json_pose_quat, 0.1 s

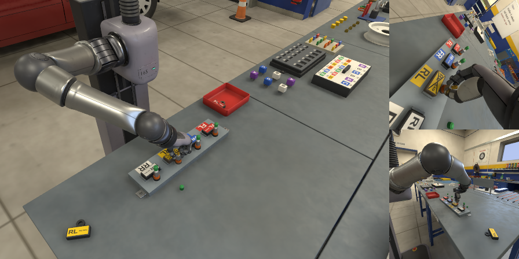R 451 -160 905, 0 -1 -100, 14 99 -1, 8, tips 13 28 104, 20 47 105, 5 49 105, -8 34 55. Base. Camera 852 -548 1524, -49 55 -68, 72 69 4
{"arm": {"position": [0.451, -0.160, 0.905], "rotation": [0.001, -0.069, -0.998, 0.007], "gripper": 0.008, "thumb": [0.013, 0.028, 0.104], "index": [0.020, 0.047, 0.105], "middle": [0.005, 0.049, 0.105], "ring": [-0.008, 0.034, 0.055]}, "base": [0.000, 0.000, 0.000]}

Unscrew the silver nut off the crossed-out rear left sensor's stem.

{"arm": {"position": [0.452, -0.158, 0.905], "rotation": [0.003, 0.221, -0.975, 0.002], "gripper": 0.000, "thumb": [0.013, 0.038, 0.101], "index": [0.019, 0.042, 0.104], "middle": [0.005, 0.044, 0.103], "ring": [-0.008, 0.034, 0.052]}}
